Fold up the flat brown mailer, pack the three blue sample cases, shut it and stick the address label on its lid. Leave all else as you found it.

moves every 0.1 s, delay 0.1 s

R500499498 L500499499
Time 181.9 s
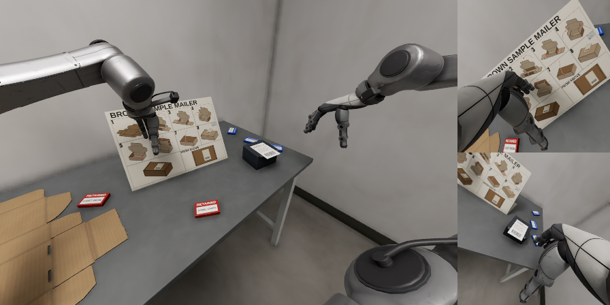C532 R575557372500600500455500589104t509490633i525612635m507613635r489613631e620492271 L437564374500600500545500411104t509510633i525388635m506387635r489387631e388520288 E473532

E511507
L499499498 E536523
L499499498 E568544
R499498499 E591560
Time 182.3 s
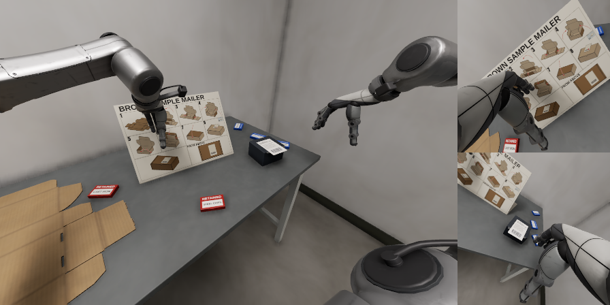C535 R585557367500600500461500592104t509490633i525612635m507613635r489613631e622491263 L447563379500600500539500408104t509510633i525388635m506387635r489387631e392519296 E477535

E595562
E575549
hold
hold
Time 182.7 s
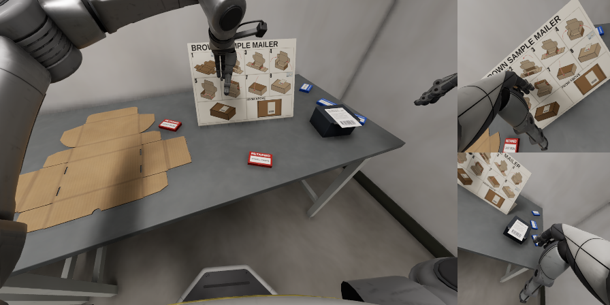C548 R627553331500600500496500600104t509490633i525612635m507613635r489613631e625487221 L501559390500600500504500400104t509510633i525388635m506387635r489387631e421515331 E498548

hold
hold
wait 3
L499498499
R499495499e501497502 L499495499e501497501
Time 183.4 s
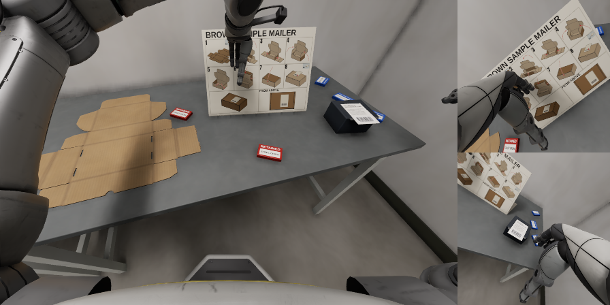C550 R630552326500600500500500600104t509490633i525612635m507613635r489613631e625487216 L508559390500600500500500400104t509510633i525388635m506387635r489387631e425515335 E500550

R499491499e501492502 L499491499e501493501
R499486498e502487502 L499486499e501488501
R499482498e502483502 L499483498e501484501
R499478499e502479503 L499479498e501480501
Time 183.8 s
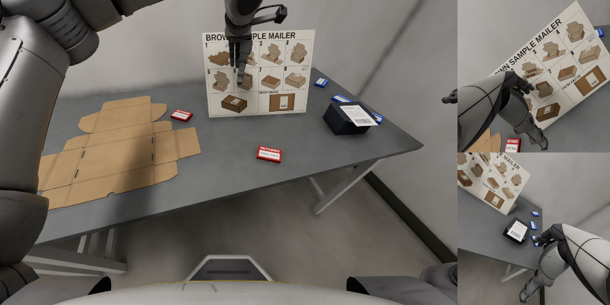C550 R630552325500600500500500600104t509490633i525612635m507613635r489613631e624487216 L508559390500600500500500400104t509510633i525388635m506387635r489387631e425514335 E500550

R499475499e501477503 L499475499e501477500
R499471499e500477502 L499471499e502476500
R499472499e500478502 L499472499e502477500
R499474499e501478502 L499474499e502478500
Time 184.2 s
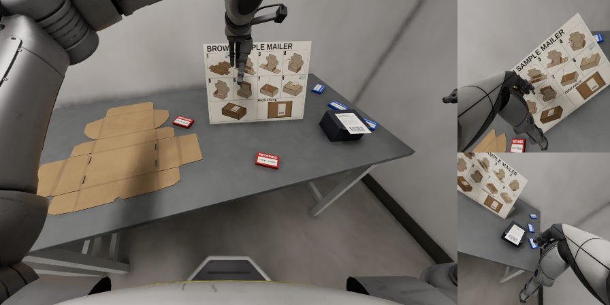C550 R630551325500600500500500600104t509490633i525612635m507613635r489613631e624487216 L508558390500600500500500400104t509510633i525388635m506387635r489387631e425514335 E500550

R499476499e501478502 L499476499e501479500
R499478499e502479502 L499478499e501480501
R499478499e502479502 L499478499e501480501
R498477499e502479502 L499477499e501479501
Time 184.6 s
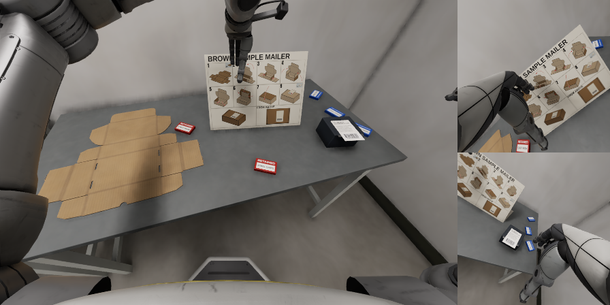C550 R631550325500600500500500600104t509490633i525612635m507613635r489613631e624486216 L508557390500600500500500400104t509510633i525388635m506387635r489387631e425514334 E500550

R499476499e501478502 L499476499e501478500
R499477498e501478502 L498477498e501479500
R499478498e501479503 L498478499e501480501
R498479499e502480503 L499479499e502480501
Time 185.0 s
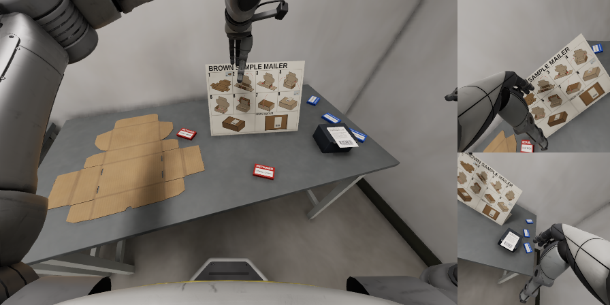C550 R631550325500600500500500600104t509490633i525612635m507613635r489613631e624486215 L508557390500600500500500400104t509510633i525388635m506387635r489387631e425514334 E500550

R499477499e502479503 L499478499e502479501
R499477499e502478503 L499478499e502479501
R499476498e501478502 L499476499e501479501
R498478498e502479503 L499477498e502480501
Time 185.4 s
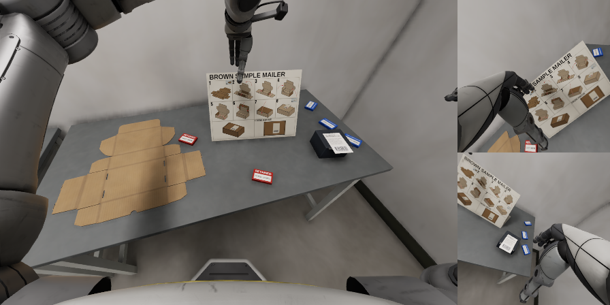C550 R630551325500600500500500600104t509490633i525612635m507613635r489613631e624485215 L508557390500600500500500400104t509510633i525388635m506387635r489387631e425513334 E500550

R499477499e502479503 L499477498e502479501
R499476499e502478503 L499477499e502479500
R499476499e501478503 L499477499e502478500
R499477499e501479503 L499477499e501479500
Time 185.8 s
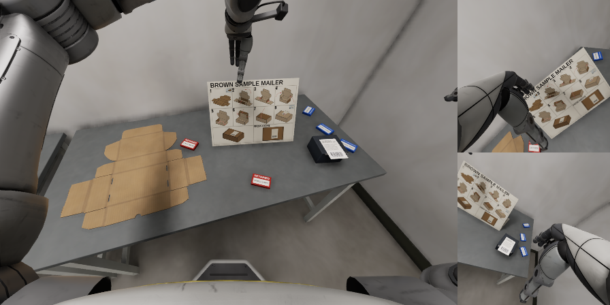C550 R631551325500600500500500600104t509490633i525612635m507613635r489613631e624486215 L508557390500600500500500400104t509510633i525388635m506387635r489387631e425514334 E500550

R499478499e502480503 L498478498e501480501
R499478498e502479503 L498478498e501481501
R498477498e502478502 L498477499e502479501
R498476498e502478503 L499476499e502478501
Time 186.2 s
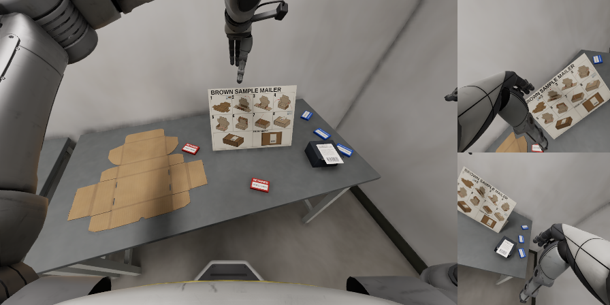C550 R631551325500600500500500600104t509490633i525612635m507613635r489613631e624486215 L508557390500600500500500400104t509510633i525388635m506387635r489387631e425514334 E500550

R499476499e502478503 L499476499e502478501
R499477499e502478503 L499478498e502479501
R499479499e502478503 L499480499e501480501
R499482498e503479503 L499483499e501482502
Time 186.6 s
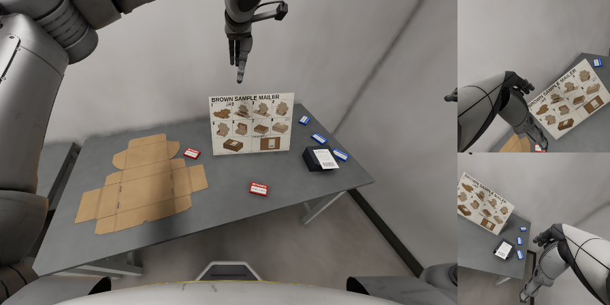C550 R630551325500600500500500600104t509490633i525612635m507613635r489613631e624486215 L508557390500600500500500400104t509510633i525388635m506387635r489387631e425514334 E500550

R499487498e503485503 L499487498e501487501
R499492499e502492503 L499492498e501493501
R499496499 L498496499
hold
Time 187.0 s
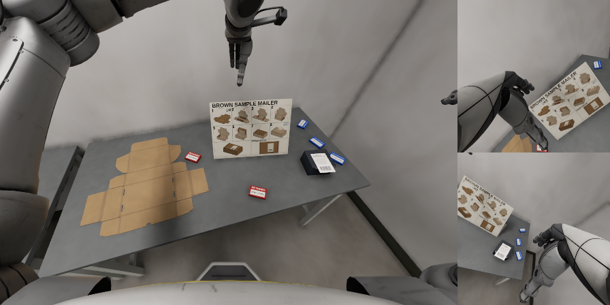C550 R631553325500600500500500600104t509490633i525612635m507613635r489613631e625487216 L508559390500600500500500400104t509510633i525388635m506387635r489387631e425515335 E500550

hold
hold
B499501500
B496505503
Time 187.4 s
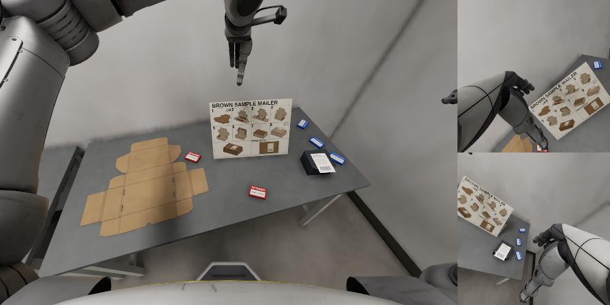C550 R631552325500600500500500600104t509490633i525612635m507613635r489613631e624487215 L508559390500600500500500400104t509510633i525388635m506387635r489387631e425515335 E500550

R498498498 B490514508
B482523514
B474532519
B468540524
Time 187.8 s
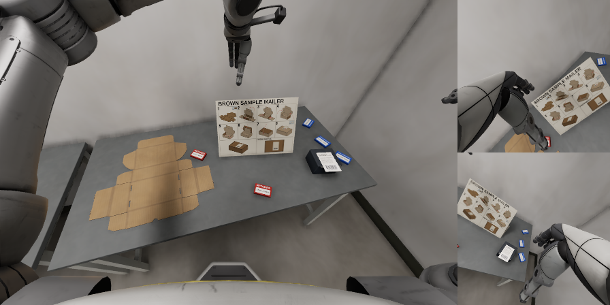C550 R629553325499600499500501600104t509490633i525612635m507613635r489613631e623486214 L507559389499600500500500400104t509510633i525388635m506387635r489387631e425514335 E500550

B464546528
B460550530
B457553532
B456554533
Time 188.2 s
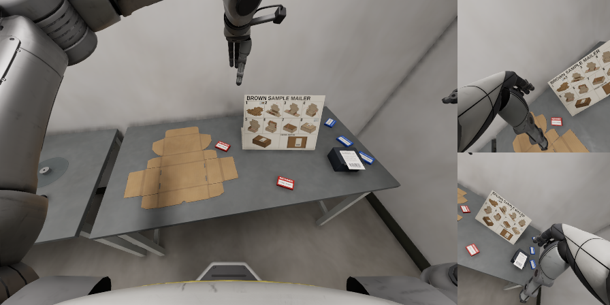C550 R630552325500600500500500600104t509490633i525612635m507613635r489613631e627486216 L508559390500600500500500400104t509510633i525388635m506387635r489387631e429514337 E500550

B457554533
B459551531
B463547528
B467541525
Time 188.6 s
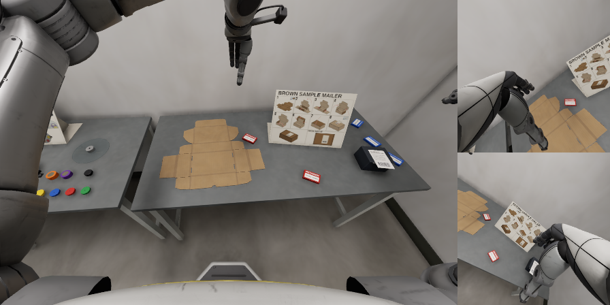C550 R631552325500600500500500600104t509490633i525612635m507613635r489613631e627487216 L508559390500600500500500400104t509510633i525388635m506387635r489387631e430514337 E500550

B473534521
B480526516
B488517510
hold
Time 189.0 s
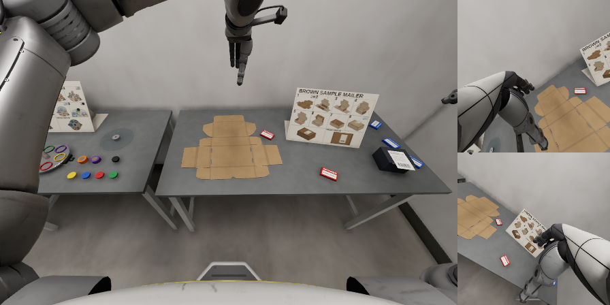C550 R631552326500600500500500600104t509490633i525612635m507613635r489613631e627487217 L508558391500600500500500400104t509510633i525388635m506387635r489387631e428515337 E500550

hold
hold
hold
hold
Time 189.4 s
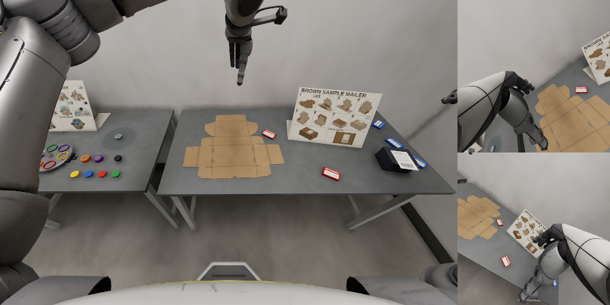C550 R631553326500600500500500600104t509490633i525612635m507613635r489613631e624487215 L508559390500600500500500400104t509510633i525388635m506387635r489387631e425515334 E500550

hold
hold
hold
hold
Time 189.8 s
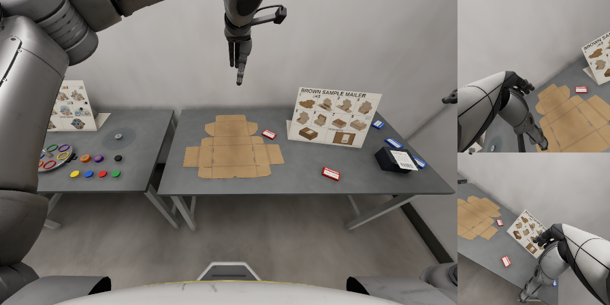C550 R630552325500600500500500600104t509490633i525612635m507613635r489613631e625487216 L508558390500600500500500400104t509510633i525388635m506387635r489387631e425515335 E500550

hold
hold
L498499498500500499500
L501502497499500497500
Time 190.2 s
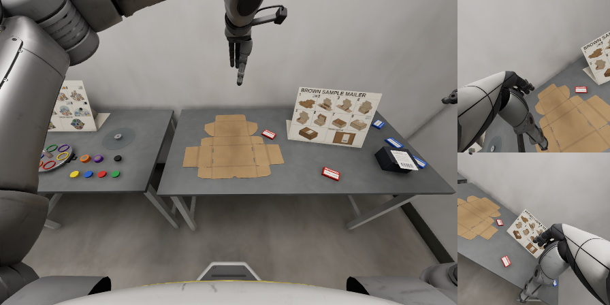C550 R630552325500600500500500600104t509490633i525612635m507613635r489613631e624487215 L508559390500600500500500400104t509510633i525388635m506387635r489387631e425515334 E500550

L508507495497500493500
L517512493495499488500e502512504
L525516491493499482500e500517505
L532518488490498477500e497522505
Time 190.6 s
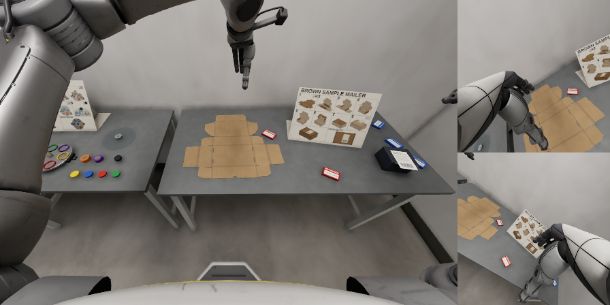C550 R630552325500600500500500600104t509490633i525612635m507613635r489613631e624487215 L514562388512599495501495400104t509510633i525388635m506387635r489387631e425518335 E500550

L537518484487496472500e497528506
L541515482483493467500e497532506
L544511480478491462500e496539506
L544504482474488457500e495543505
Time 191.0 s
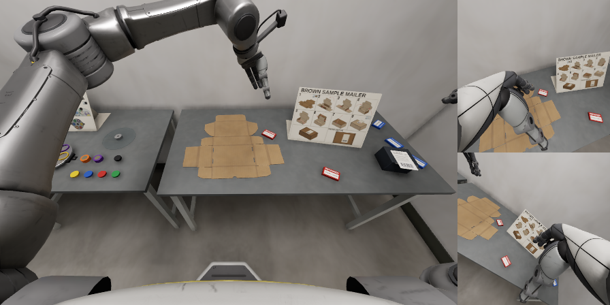C550 R630552325500600500500500600104t509490633i525612635m507613635r489613631e624487215 L531569381551583478501474403104t509510633i525388635m506387635r489387631e424527338 E500550

L540496486469484454500e493549503
L533488494464480452500e493552501
L523481504459477449500e493558498
L510479517454474448500e492561494
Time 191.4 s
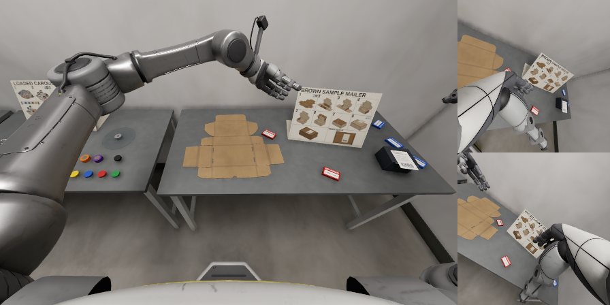C550 R630552325500600500500500600104t509490633i525612635m507613635r489613631e624486215 L549564377593523471493435424104t509510633i525388635m506387635r489387631e421544339 E500550

L493482532449471447500e492562490
L475492547446469446500e492563486
L456508558443467445500
L438529564442464446500
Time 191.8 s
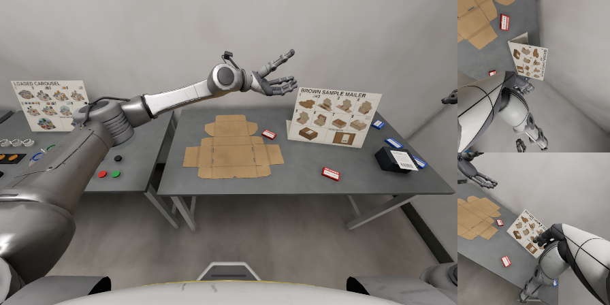C550 R630552325500600500500500600104t509490633i525612635m507613635r489613631e624487215 L545556394583449523455415472104t509510633i525388635m506387635r489387631e418568336 E500550

L423553562442462446500
L413578553443460447500e496562470
L406601539444458447500e496559467
L401614524444455446500e495548468
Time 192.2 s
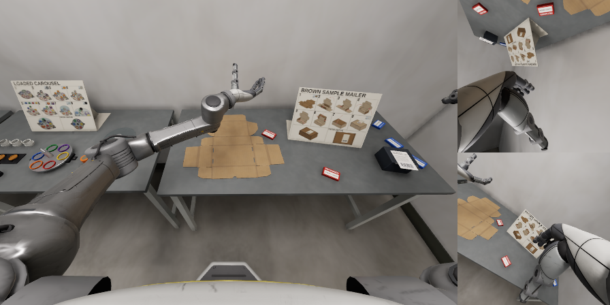C550 R630552325500600500500500600104t509490633i525612635m507613635r489613631e624487215 L511581422510462592411455492104t509510633i525388635m506387635r489387631e414592326 E500550

L405612508446454445500e493535472
L418596496452457447500e491521481
L433575490459460450500e489509489
L447559486465462454500e489502494
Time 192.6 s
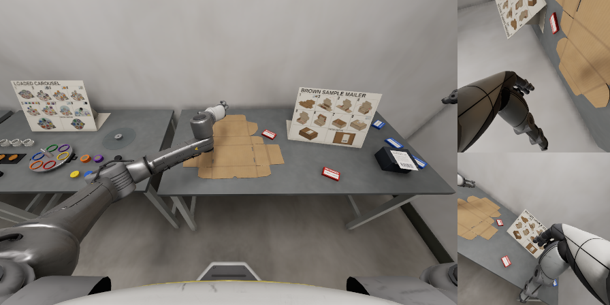C550 R631552325500600500500500600104t509490633i525612635m507613635r489613631e625487216 L473626424457545578414506449104t509510633i525388635m506387635r489387631e410607314 E500550

L459547483470463459500e490498497
L467539480473465464500e491497498
L474532478476467469500e491497498
L479527478479471474500e492498498
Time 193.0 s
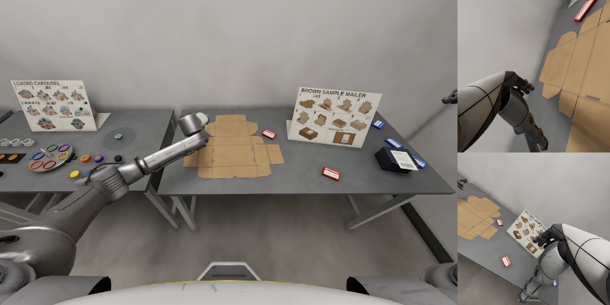C550 R631552325500600500500500600104t509490633i525612635m507613635r489613631e625487216 L458648416470591528458514410104t509510633i525388635m506387635r489387631e405607312 E500550

L484521480483474479500e494499498
L488516483485478483500e495498499
L491512486488483488500e496497500
L493508489491488492500e498498500
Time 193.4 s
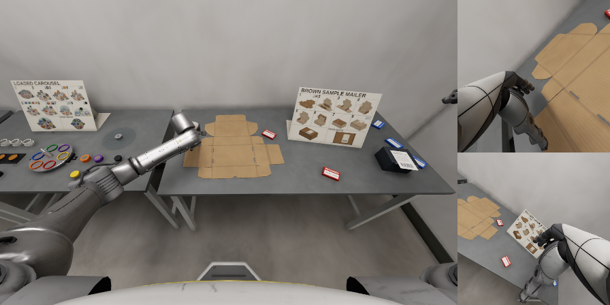C550 R631552325500600500500500600104t509490633i525612635m507613635r489613631e625487216 L453657407493600498494498400104t509510633i525388635m506387635r489387631e402607310 E500550

L496504492495492495500e499498500
L498501496498496497500
hold
hold
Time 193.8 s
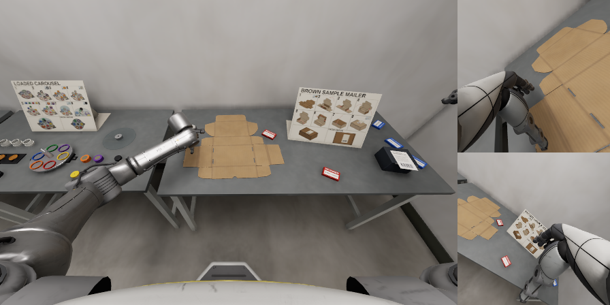C550 R631552325500600500500500600104t509490633i525612635m507613635r489613631e625487216 L452659404501600492504491400104t509510633i525388635m506387635r489387631e400606310 E500550

hold
hold
hold
L499498498
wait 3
R499499499
R498500501501499500500
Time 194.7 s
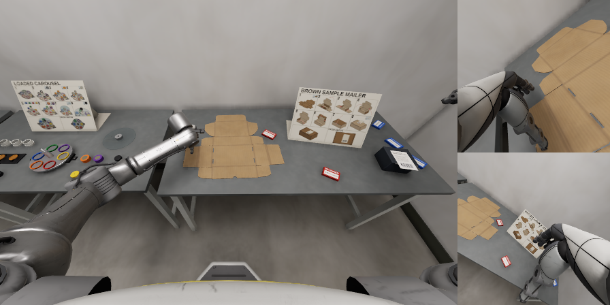C550 R631552325500600500500500600104t509490633i525612635m507613635r489613631e625487216 L452659404500600492504492400104t509510633i525388635m506387635r489387631e400606310 E500550

R498502505502497500500 L499499499
R497504510503495499500
R497506516503494499500
R496508520504492499500
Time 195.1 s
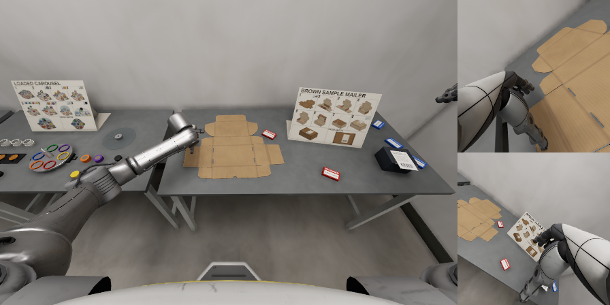C550 R630554329500600503495497600104t509490633i525612635m507613635r489613631e627489217 L452659404500600492503492400104t509510633i525388635m506387635r489387631e400606310 E500550

R494511524506491499500e517515520
R493513528508489498500e519518523
R491515532509488498500e521523526
R488516536511487498500e524529529
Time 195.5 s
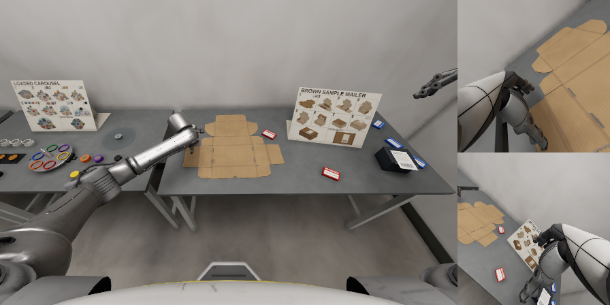C550 R628559340501599511481490598104t509490633i525612635m507613635r489613631e634494224 L452659404500600492504492400104t509510633i525388635m506387635r489387631e400606310 E500550

R486518539512487498500e524533532
R484519542513487497500 L499499499
R481522545514488497500
R478523547516488497500
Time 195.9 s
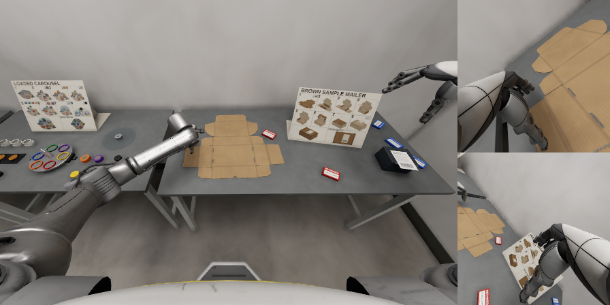C550 R623567358501596527463475589104t509490633i525612635m507613635r489613631e643507237 L452659404500600492504492400104t509510633i525388635m506387635r489387631e400606310 E500550

R475523548517489497500
R472524549517490497500
R469525549518492497500
R467526548518494497500
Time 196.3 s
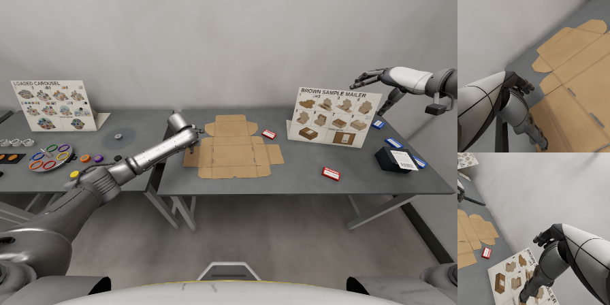C550 R613576379499588548449458575104t509490633i525612635m507613635r489613631e650526253 L452659404500600492504492400104t509510633i525388635m506387635r489387631e400606310 E500550

R464528546518495497500
R462528545518497497500
R460529542517500496500
R458529539516502496500e476570541
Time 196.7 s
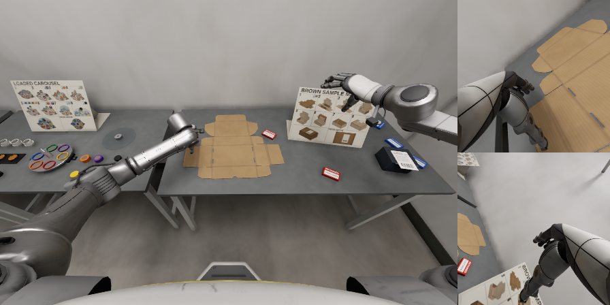C550 R599588399498574567443444560104t509490633i525612635m507613635r489613631e649552270 L452659403500600492504492400104t509510633i525388635m506387635r489387631e400606309 E500550

R455530536514503496500e469573538
R455533531512505496500e463571534
R454532527510507496500e457566532
R452533523508508496500e451564528
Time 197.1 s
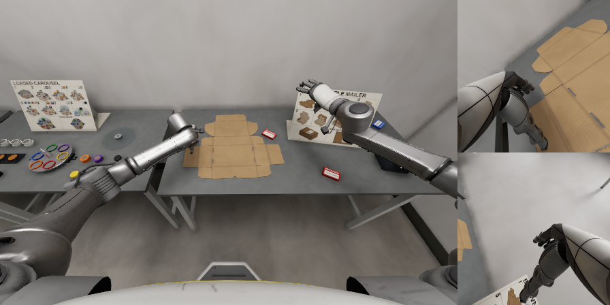C550 R582600414506561579442437552104t509490633i525612635m506613635r489613631e638579284 L452659403500600492504492400104t509510633i525388635m506387635r489387631e400606309 E500550

R451535518505509495500e446561524
R450534514503509495500e442556520
R452533510500510495500e439550517
R457531508497512496500e438544514
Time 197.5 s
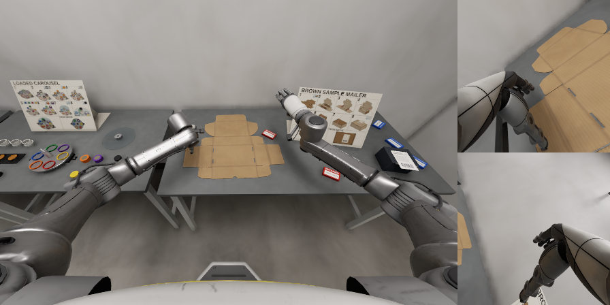C550 R563614422519556581445438556104t509490633i525612635m507613635r489613631e618603294 L452659403500600492504492400104t509510633i525388635m506387635r489387631e400606309 E500550

R468531506493515498500e437538512
R485534504486520503500e438531510
R504540501478523509500e443522509
R517544495473523514500e455513508
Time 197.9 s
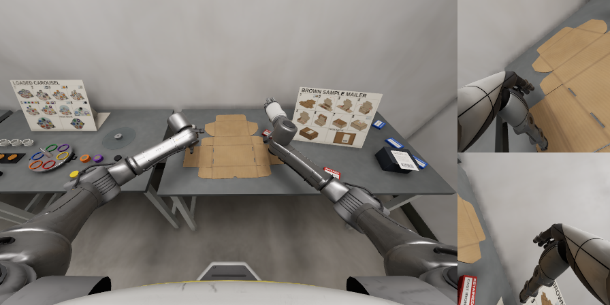C550 R554629425535567565461447575104t509490633i525612635m507613635r489613631e595618298 L452658403500600492504492400104t509510633i525388635m506387635r489387631e400606309 E500550

R520543489472519516500e468506508
R516537484473514517500e479502507
R510531482476509517500e485499507
R504525482479506516500e488498506
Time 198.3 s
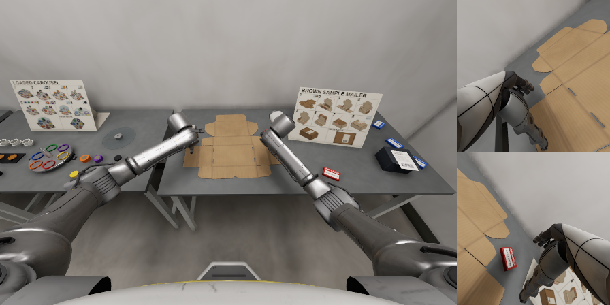C550 R561647419528592526490475596104t509490633i525612635m507613635r489613631e581622300 L452658403500600492503492400104t509510633i525388635m506387635r489387631e400606309 E500550

R499520482482504514500e490497506
R496516483484502513500e492498506
R494511486487501511500
R495508488490500509500
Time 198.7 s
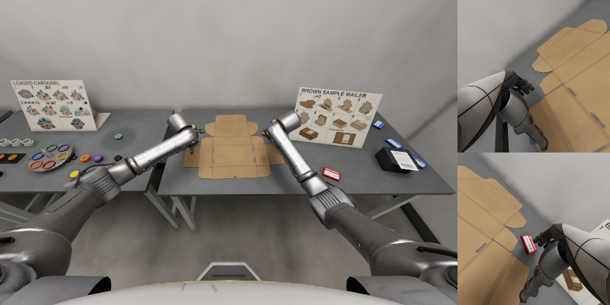C550 R559656411509600501497499600104t509490633i525612635m507613635r489613631e577622301 L452659403500600492503492400104t509510633i525388635m506387635r489387631e400606309 E500550

R496505490493500507500
R497503493495500505500
R498501496
R499499498
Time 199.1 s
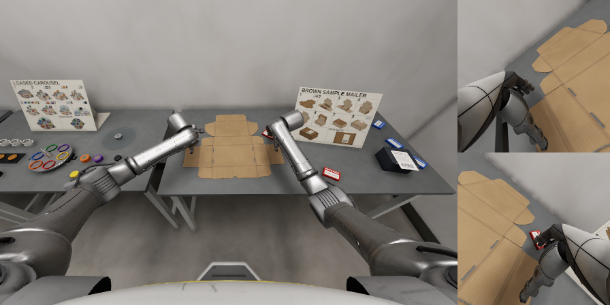C550 R557659407500600492497508600104t509490633i525612635m507613635r489613631e577622302 L452658403500600492503492400104t509510633i525388635m506387635r489387631e400606309 E500550

hold
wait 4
R500498498
hold
hold
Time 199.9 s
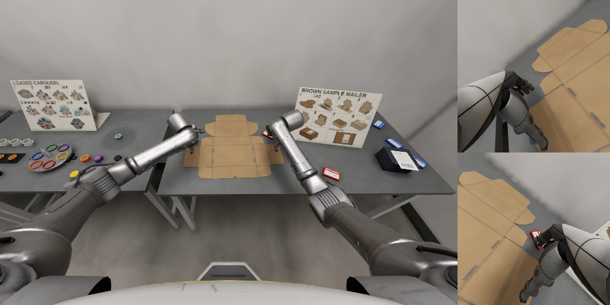C550 R557658407500600492497508600104t509490633i525612635m507613635r489613631e577622302 L452658403500600492503492400104t509510633i525388635m506387635r489387631e400606309 E500550

hold
R500514499 L500514499
R500528500 L499528500
R499532500 L499532500
R499523500 L499523500
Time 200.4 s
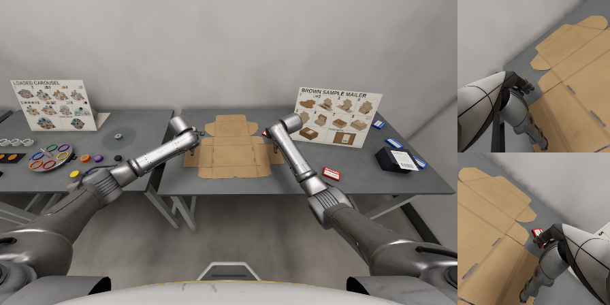C550 R557664407501600491497509600104t509490633i525612635m507613635r489613631e576623301 L452664403500600491503491400104t509510633i525388635m506387635r489387631e402608309 E500550

R500517499 L500517498
R500512499 L500513498
R500507498500500500500 L500507499
L501502499
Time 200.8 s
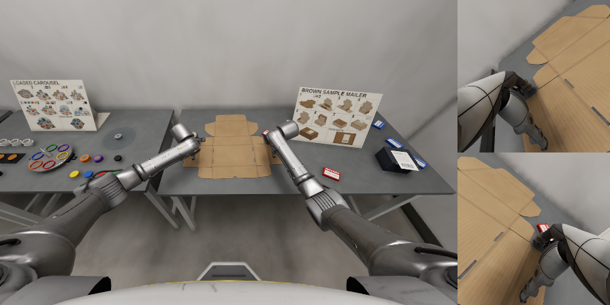C550 R557673407500600491497509600104t509490633i525612635m507613635r489613631e574624300 L452673403500600491503491400104t509510633i525388635m506387635r489387631e404611307 E500550

hold
hold
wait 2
R500501499 L500501499
R500503499 L500503499
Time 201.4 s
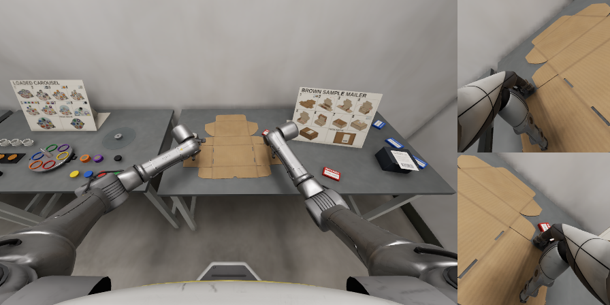C550 R557673407500600491497509600104t509490633i525612635m507613635r489613631e574624300 L452673404500600492503492400104t509510633i525388635m506387635r489387631e405611307 E500550

hold
hold
hold
L500500499
R497500493 L500500493
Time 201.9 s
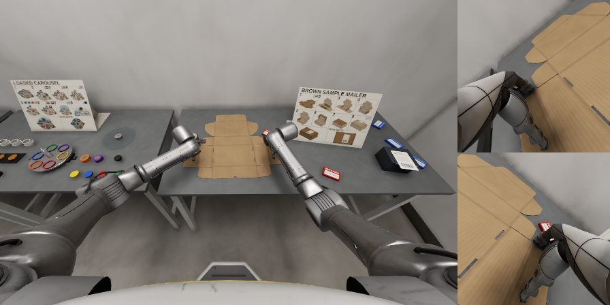C550 R557674407501600491497509600104t509490633i525612635m506613635r489613631e574624300 L452674404500600492504492400104t509510633i525388635m506387635r489387631e405612307 E500550

R491500483 L499500483
R486500470 L496500472
R483500461 L491500463e477505480
R484500457 L489500459499501500500e474505476
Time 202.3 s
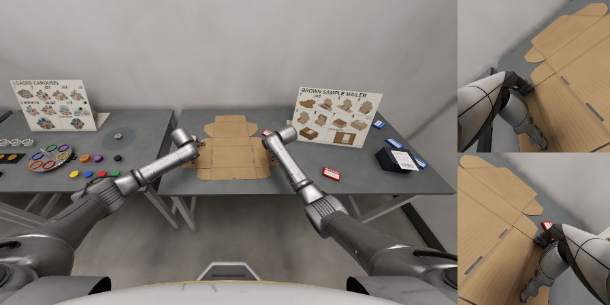C550 R554674401501600492497508600104t509490633i524613635m506614635r489613631e574628294 L451674398500600492504492400104t509510633i525387635m506386635r489387631e401614302 E500550

R487500455499500500500 L490500457m500502501e476505474
R492500454499501500500m500499500 L493500457e479507474
R496500454 L497500456499501500500
R498501454m500498500 L499500457
